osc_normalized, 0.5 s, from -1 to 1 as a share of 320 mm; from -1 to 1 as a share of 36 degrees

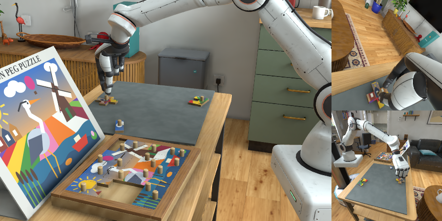R 695 -439 823, 0 0 -100, 39 -92 0, 3, tips 21 49 177, 23 84 178, 9 62 105, -14 57 94, -31 56 85. Base. Camera 555 983 1301, -5 -93 -37, -100 4 3

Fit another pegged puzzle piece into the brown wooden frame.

[-0.002, 0.000, -0.059, 0.001, 0.001, -0.014, 0.96, 0.000, 0.000, 0.000, 0.000, 0.000, 0.000, 0.000, 0.000, 0.000, 0.000, 0.000, 0.000, 0.000, 0.000, 0.000, 0.000, 0.000, 0.000]
